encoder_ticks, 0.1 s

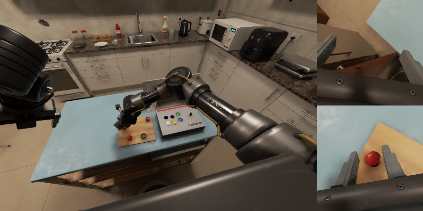R joints 85 -9 -117 82 -39 -28 -45, 545 142 77, 44 37 -82, 65 -76 0, 40. L joints 147 15 -138 139 -75 25 -153, 382 354 381, 5 62 -78, 41 -73 -55, 110. Torso joints 847. Base. Camera 126 -17 680, 64 -14 -75, -22 -98 0
3014,1946,712,2985,1602,1727,1538,40,3720,2218,479,3630,1193,2329,305,110,847,0,0,2048

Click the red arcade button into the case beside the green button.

2999,1946,702,2973,1618,1724,1525,40,3720,2217,480,3629,1193,2329,305,110,847,0,0,2048
